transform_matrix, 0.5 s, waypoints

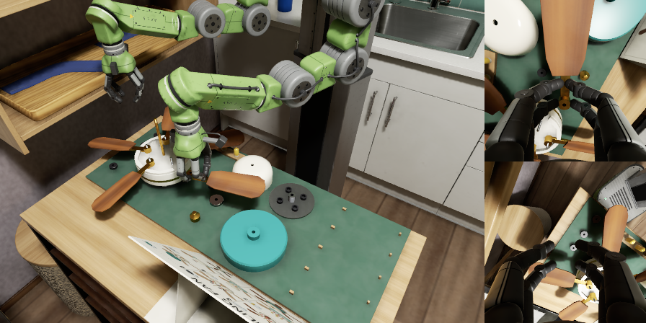R 554 -228 173, 0 0 -100, -81 59 0, 31, tips 19 -24 146, 18 23 147, -18 24 146, -18 -23 147. L 541 161 130, -2 2 -100, 80 60 0, 0, tips 18 6 146, 18 -10 146, -18 -17 146, -18 15 146. Base. Camera 812 760 786, -41 -59 -69, -81 59 -3
right matrix: -0.591 -0.807 0.002 0.554 -0.807 0.591 0.005 -0.228 -0.005 0.001 -1.000 0.173; gripper: 0.031; thumb: 0.019 -0.024 0.146; index: 0.018 0.023 0.147; middle: -0.018 0.024 0.146; ring: -0.018 -0.023 0.147
left matrix: -0.602 0.798 -0.017 0.541 0.798 0.602 0.018 0.161 0.024 -0.003 -1.000 0.130; gripper: 0.000; thumb: 0.018 0.006 0.146; index: 0.018 -0.010 0.146; middle: -0.018 -0.017 0.146; ring: -0.018 0.015 0.146
base: 0.000 0.000 0.000

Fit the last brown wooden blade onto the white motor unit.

right matrix: -0.591 -0.807 0.002 0.555 -0.807 0.591 0.005 -0.228 -0.005 0.002 -1.000 0.173; ring: -0.018 -0.023 0.146
left matrix: -0.053 0.999 -0.005 0.555 0.998 0.053 0.019 0.062 0.019 -0.004 -1.000 0.136; thumb: 0.018 -0.008 0.139; index: 0.018 0.011 0.136; middle: -0.018 0.003 0.138; ring: -0.018 -0.005 0.137
